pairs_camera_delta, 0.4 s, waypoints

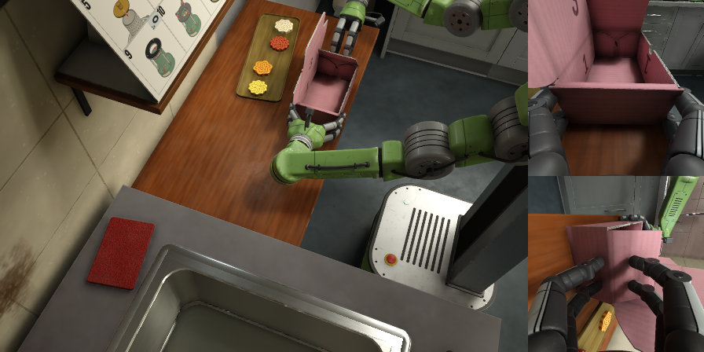R 213 -343 1306, -33 94 -8, -15 -14 -98, 30, tips 18 -22 146, 18 24 146, -18 24 147, -18 -27 147. L 146 -168 1258, 35 -58 73, 93 31 -19, 116, tips 18 68 147, 18 -64 146, -18 -65 147, -18 65 147. Base. Camera 1831, 0 -53 -85

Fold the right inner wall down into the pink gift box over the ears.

R: position x=-2 y=+12 z=+3 rotation rx=+25.5 ry=+5.8 rz=-2.8 grip=-14 thumb thumb_x=+0 thumb_y=+0 thumb_z=+0 index index_x=+0 index_y=-7 index_z=+0 middle middle_x=+0 middle_y=-2 middle_z=+0 ring ring_x=+0 ring_y=+3 ring_z=+0 | L: position x=+0 y=+0 z=+0 rotation rx=+0.5 ry=+0.1 rz=-0.1 grip=-15 thumb thumb_x=+0 thumb_y=-19 thumb_z=+4 index index_x=+0 index_y=+39 index_z=+2 middle middle_x=+0 middle_y=+41 middle_z=+1 ring ring_x=+0 ring_y=-41 ring_z=+1
